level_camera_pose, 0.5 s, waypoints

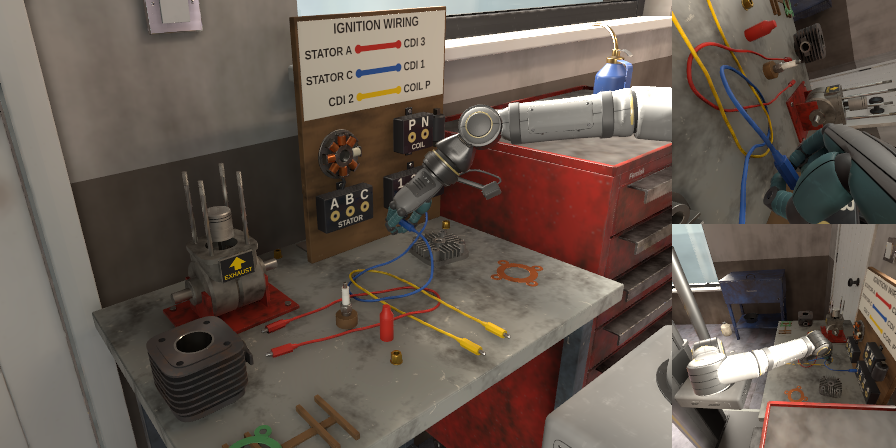R 89 373 835, -25 89 38, -83 0 -55, 0, tips 18 35 90, 16 42 91, 6 38 51. Base. Camera 440, -2 39 92, 100 5 0
R522593459475589538417500445000t500500500i500500500m500500500 B500500500

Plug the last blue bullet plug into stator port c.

R530598452477589539414500449000t497499498i500500499m500499504
